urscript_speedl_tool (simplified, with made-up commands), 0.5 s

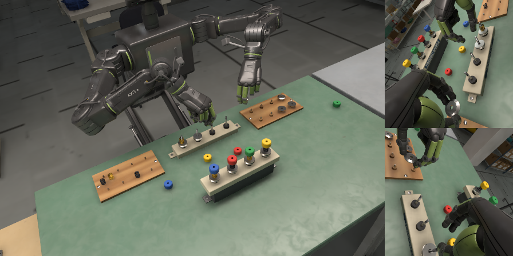R -33 632 734, 0 100 0, 95 0 -31, 25, tips 15 27 124, 24 67 125, 6 67 125, -10 40 66, -22 39 60. L 126 632 843, 0 100 -1, 32 1 95, 24, tips 16 -26 124, 24 -66 125, 6 -65 125, -10 -42 56, -22 -41 51. Base. Camera 743, -7 67 74, 100 10 0

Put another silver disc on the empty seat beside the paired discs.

right: speedl(in_tool([-0.177, -0.143, 0.021, 0.00, 0.00, 0.00]), a=5)
right: rq_move(188)
right: set_thumb([0.000, 0.000, 0.000])
right: set_index([0.000, 0.000, 0.000])
right: set_middle([0.000, 0.000, 0.000])
right: set_ring([0.000, 0.000, 0.000])
right: set_little([0.000, 0.000, 0.000])
left: speedl(in_tool([0.136, -0.177, -0.012, 0.01, 0.00, -0.02]), a=5)
left: rq_move(229)
left: set_thumb([0.000, 0.000, 0.000])
left: set_index([0.000, 0.000, 0.000])
left: set_middle([0.000, 0.000, 0.000])
left: set_ring([0.000, 0.000, 0.000])
left: set_little([0.000, 0.000, 0.000])
set_base([0.000, 0.000, 0.000])
